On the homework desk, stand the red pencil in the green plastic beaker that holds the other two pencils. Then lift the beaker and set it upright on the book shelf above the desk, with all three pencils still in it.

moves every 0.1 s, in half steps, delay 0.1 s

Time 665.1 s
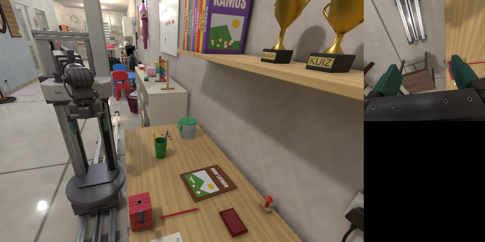C526 R417576392500600500595500531094e402527412

hold
B505500500
B517500500
B532500500
B545500500
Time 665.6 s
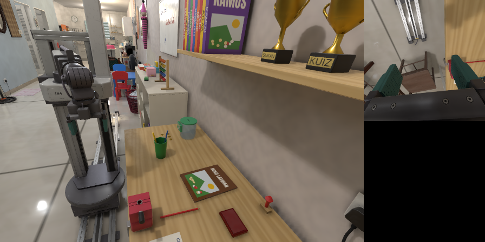C526 R418576388500600500595500531094e403527410

B552500500
B555500500
B551500500
B541500500
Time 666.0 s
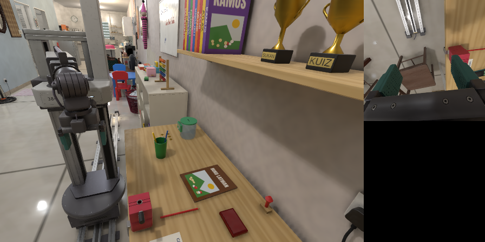C526 R426576366500600500595500531094e410527389

B527500500
B511500500
hold
hold
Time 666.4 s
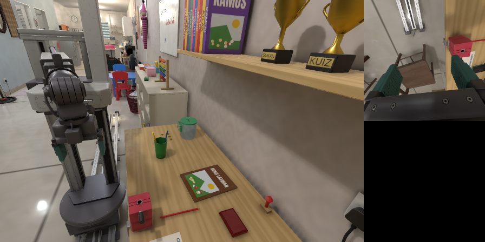C526 R429576356500600500595500531094e414527376

hold
hold
hold
hold
R515500500500506500460
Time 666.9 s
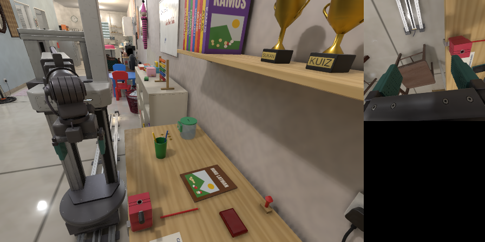C526 R428576357500600500595500531094e414527377

R529500500500514500460
R546500501500522500460
R556500500500528500460
R567500501500532500460
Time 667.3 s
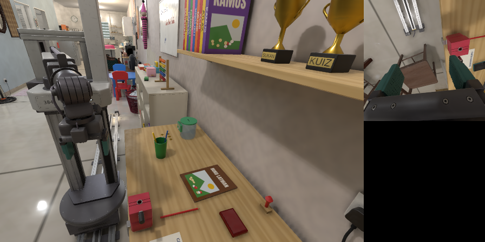C526 R434576357500600500597500523083e418527377

R573500501500536500460
R573500501500536500461
R573500501499538498500
R573500501499538498500
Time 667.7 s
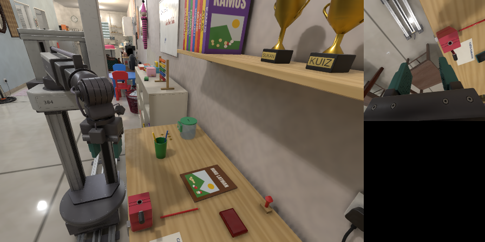C526 R448576357499600500600501499049e431527375

R575500500499538498500
R571500499500536500500
R571500501502536499500
R571500501502536499500
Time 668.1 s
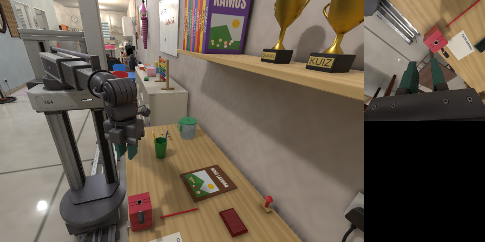C526 R463576357500600500596500472026e445527374

R571500499499538498500
R569500500499538498500
R569500500500538500500
R569500500500538500500
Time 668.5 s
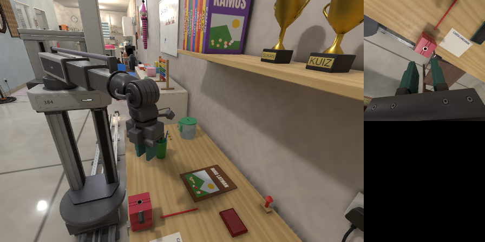C526 R477576357500600500586500448026e458527373

R570500502500536500500
R567500501500536500500
R567500501500538500500
R567500501499538498500
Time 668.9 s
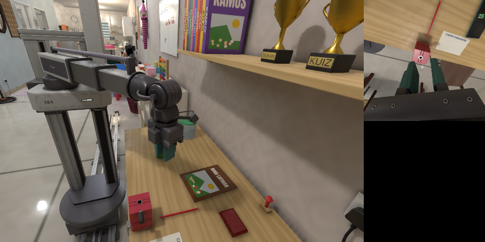C526 R491576357500600500569500428026e471527372

R567500501499536498500
R567500501500536500500
R565500499500536500500
R561500500500534500500
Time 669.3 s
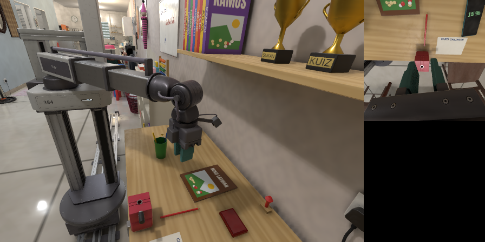C526 R505576357500600500548500412026e484527371

R552500501499530498500
R540500500499524498500
R529500500500516500500
R517500501500508500500
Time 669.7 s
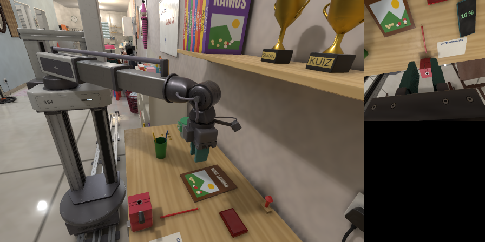C526 R515576357500600500528500404026e494527371

hold
hold
hold
hold
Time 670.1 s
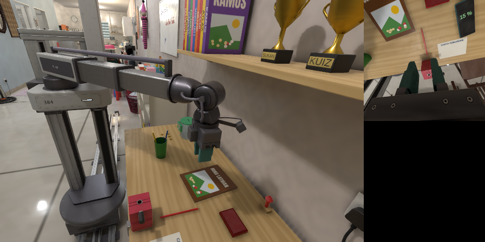C526 R518576357500600500525500403026e496527371

R500502500
R500510500e499510498
R500520500e499520498
R500532500e499532498
R500542500e500540500
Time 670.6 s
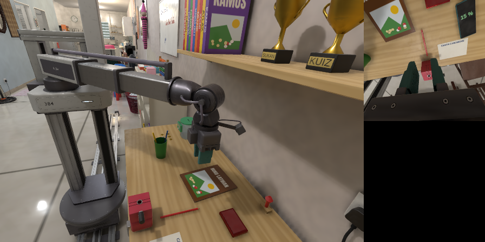C526 R518579357500600500525500403026e496529371

R500554500e500546500
R500562500e500548500
R500562500e500548500
R500562500e500548500
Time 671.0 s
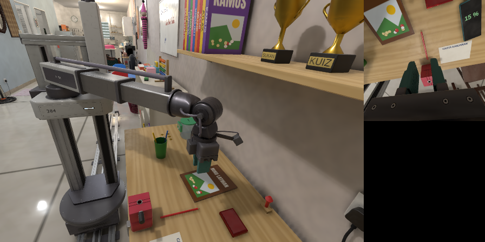C526 R517588357500600500525500403026e496538371

R500562500e500548500
R500560500e500548500
R500562500e500548500
R500562500e500548500
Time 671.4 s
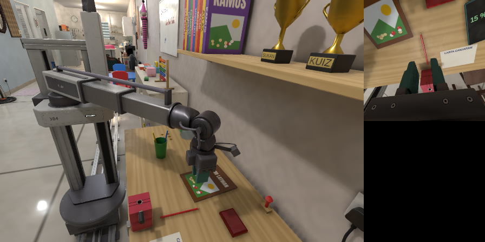C526 R517598357500600500525500403026e496548371

R500562500e500548500
R500560500e500548500
R500560500e500546500
R500562500e500546500
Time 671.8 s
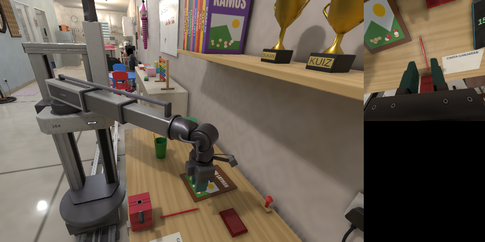C526 R517608357500600500525500403026e496558371

R500562500e500546500
R500560500e500548500
R500560500e500548500
R500560500e500548500
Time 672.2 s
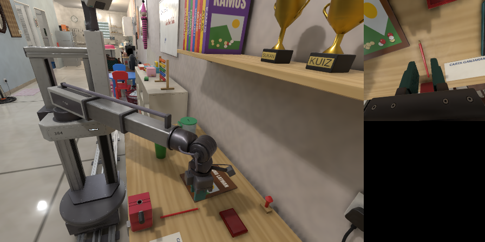C526 R517618357500600500525500403026e496568371

R500558500e500548500
R500550500e500548500
R500538500e500538500
R500522500e500522500
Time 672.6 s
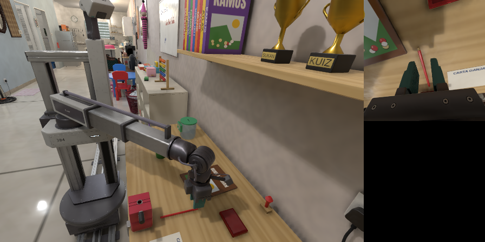C526 R517629357500600500525500403026e496580371

hold
hold
hold
hold
R498500507
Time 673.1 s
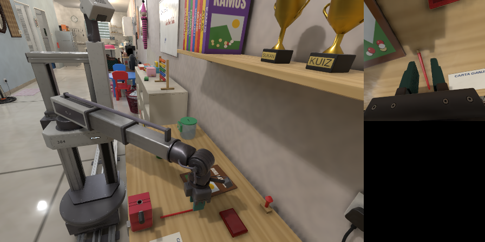C526 R517630357500600500525500403026e496581371

R497500511
R497500509
hold
hold
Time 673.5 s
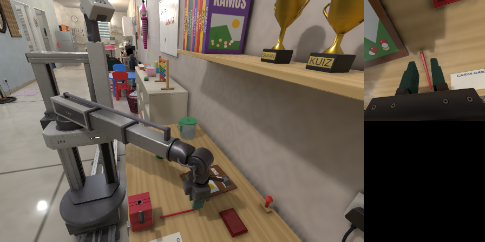C526 R517630359500600500525500403026e496581372

hold
R500506500
R500518500e500518500
R500536500e500534500
R500546500e500544500
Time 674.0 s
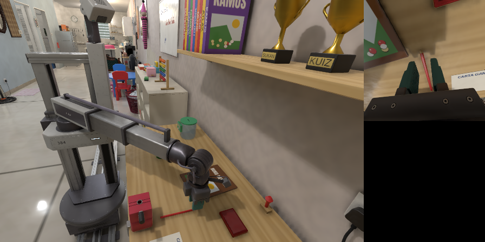C526 R517632359500600500525500403026e496582372

R500546500e500546500
R500534500e500534500
R500516500e500516500
hold
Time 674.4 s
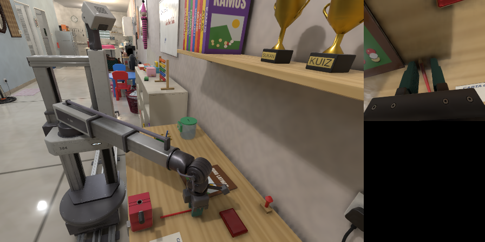C526 R517640359500600500525500403026e496591372

hold
R500500500500502500474
hold
R500500500500500500500
hold
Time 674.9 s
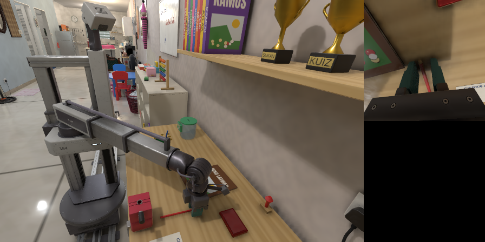C526 R517640359500600500524500403026e496591372

hold
hold
hold
hold
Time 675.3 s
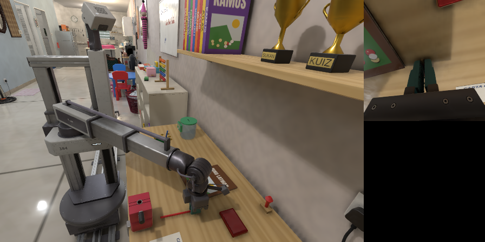C526 R517640359500600500524500403006e496591372

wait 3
R500490500e500490500
R500472500e500472500
R500454500e500458500
R500442500e500452500
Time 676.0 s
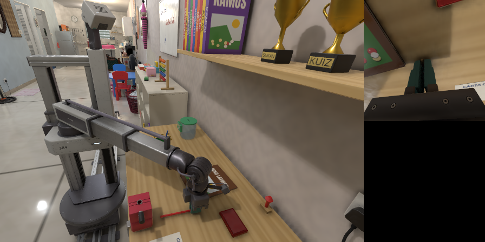C526 R517638359500600500524500403006e496589372

R500440500e500452500
R500442500e500452500
R500452500e500452500
R500470500e500470500
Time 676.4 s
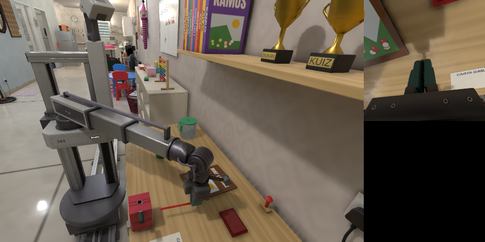C526 R517628359500600500524500403006e496579372

hold
hold
hold
hold
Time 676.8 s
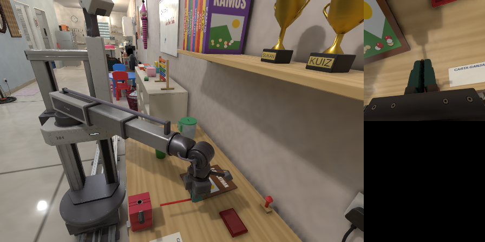C526 R517624359500600500524500403006e496575372

R498500513505498496500
R494498529512494492500
R489496545517492488500
R488494556523490485500
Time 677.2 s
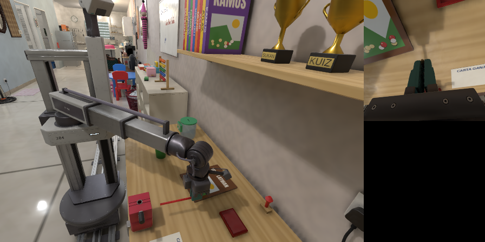C526 R516624361503600503526503404006e494575373

R485492567527488479500
R482488572528486477500
R481484575528486477500
R481478575530486476500
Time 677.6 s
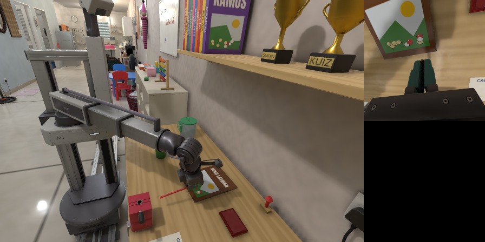C526 R513622374514597521535514407006e485575378

R481474575530486474500
R479470575529486472500
R478468572527486473500
R477464570527488473500
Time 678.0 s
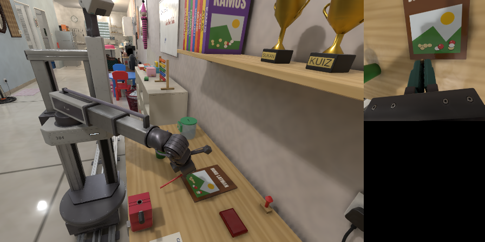C526 R510617389528587541547524415006e475575383

R475460568527488471500
R474456566527488471500
R472454565527488471500
R471450563527488471500
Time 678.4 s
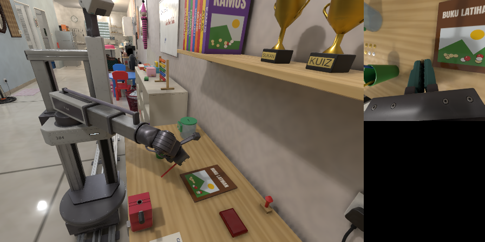C526 R505610403539572557559528424006e465575389

R468448560526490469500
R469446555526490467500
R466444554526492467500
R464442553526492467500
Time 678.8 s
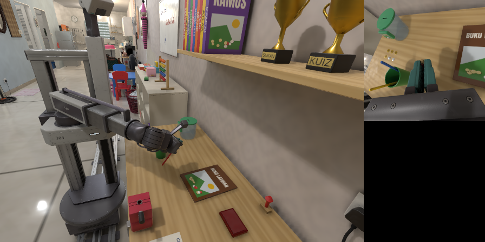C526 R499600415547552571570527434006e455575394

R461440550524492468500
R460440548524492468500
R460438546524494468500
R456436542524494468500
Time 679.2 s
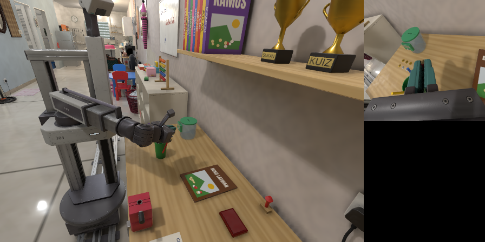C526 R491589425552528580579520442006e445575400

R457442536522496468500
R461448531518496471500
R470458524514498479500
R477470515512498484500
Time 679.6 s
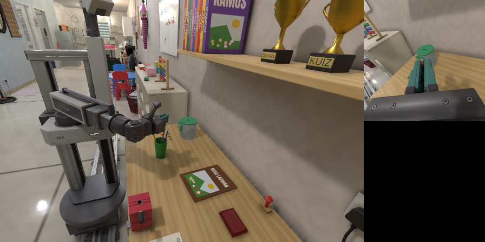C526 R483578433554506584584511446006e436575406

R488482508
hold
hold
hold
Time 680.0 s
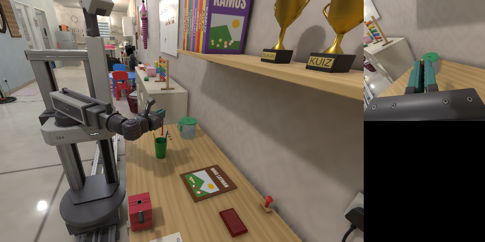C526 R480573435553497585585507447006e434575408

R500500500500500500500
R500508500e500508500
R500520500e500520500
R500536500e500534500
R500548500e500544500
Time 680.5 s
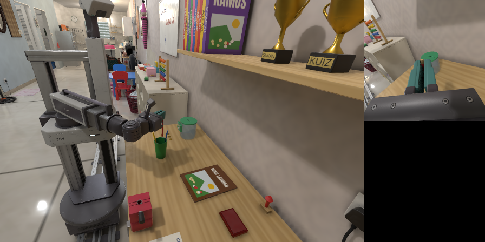C526 R480576435553497585585507447006e434576408

R500560500e500548500
R500560500e500548500
R500556500e500548500
R500554500e500548500
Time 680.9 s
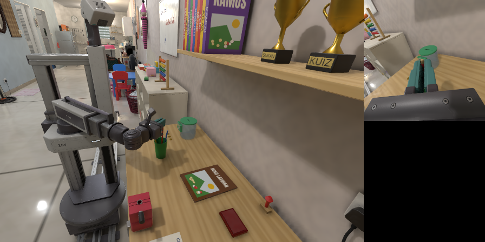C526 R480587435553499585585507447006e434586408

R500554500e500548500
R500552500e500546500
R500554500e500548500
R500554500e500548500
